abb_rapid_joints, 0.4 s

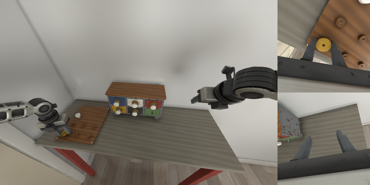R joints 121 56 -123 125 66 -61 -107, 472 -216 236, 56 2 -83, 5 -100 0, 62. L joints 80 86 -110 100 84 -60 -142, 333 470 28, 0 0 -100, 37 -93 0, 36. Torso joints 482. Base. Camera 125 14 528, 78 12 -62, 16 -99 0
T_ROB_R: MoveAbsJ [120.6,56.4,-122.8,125.4,65.8,-61.5,-106.8], vmax, fine, tool0;
T_ROB_R: g_MoveTo 62.5;
T_ROB_L: MoveAbsJ [79.7,85.9,-110.4,99.6,83.6,-59.9,-142.5], vmax, fine, tool0;
T_ROB_L: g_MoveTo 36.4;
Set_torso [482.5];
Set_base [0.0,0.0,0.0];

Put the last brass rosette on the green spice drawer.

T_ROB_L: MoveAbsJ [80.5,86.8,-109.4,100.8,83.5,-61.6,-142.4], vmax, fine, tool0;
T_ROB_L: g_MoveTo 28.4;
